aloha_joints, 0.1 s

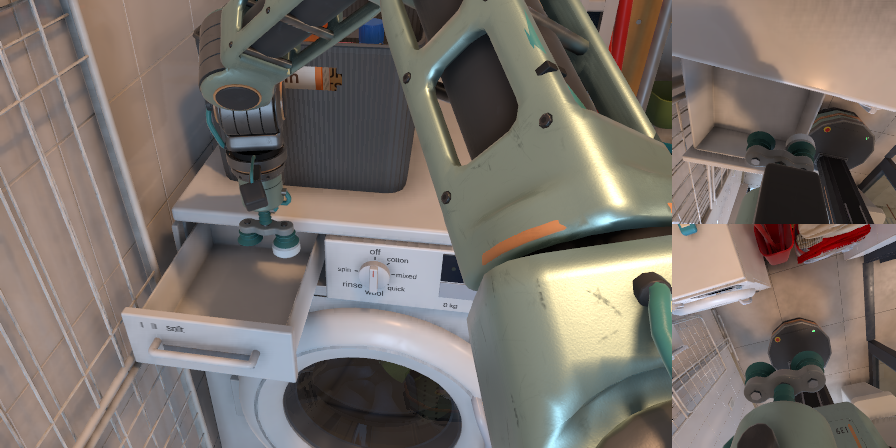R joints 151 -4 59 86 59 -63 0, 458 22 1152, 0 0 -100, 0 -100 0, 40. L joints 122 14 -42 84 -36 -36 -12, 529 537 862, 0 -2 -100, -1 -100 2, 0. Torso joints 606. Camera -43 337 1310, 80 15 -58, 18 -98 -2
[2.127, 0.252, -0.726, 1.460, -0.636, -0.636, -0.216, 0.00, 2.639, -0.065, 1.024, 1.494, 1.025, -1.107, 0.001, 1.00, 0.606]

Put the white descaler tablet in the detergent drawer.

[2.040, 0.324, -0.736, 1.394, -0.619, -0.585, -0.261, 0.00, 2.639, -0.066, 1.023, 1.493, 1.025, -1.108, 0.000, 1.00, 0.606]
